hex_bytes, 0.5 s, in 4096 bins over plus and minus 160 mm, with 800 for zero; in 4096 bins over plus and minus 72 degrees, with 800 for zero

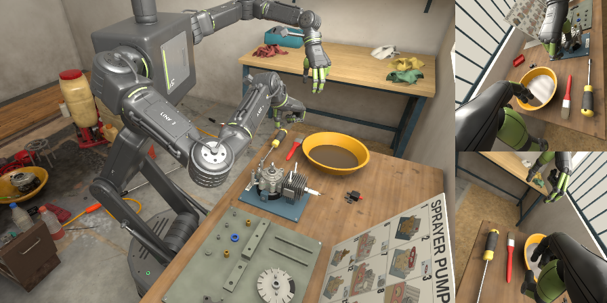R 184 512 823, 6 100 6, 79 -8 60, 7, tips 18 31 107, 18 63 108, 6 43 74, -10 40 66, -22 39 60. L 297 449 1005, 0 100 -1, -21 1 98, 77, tips 15 -1 124, 24 -92 125, 6 -93 125, -10 -41 66, -21 -39 60. Base. Camera 1476, -1 60 80, 100 2 0

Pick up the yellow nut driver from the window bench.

7EB7DF7ED7FC80880DED18008008008008008008008008008008008008008008008217D97EE80080080033F80080080080080080080080080080080080080080080082389885C
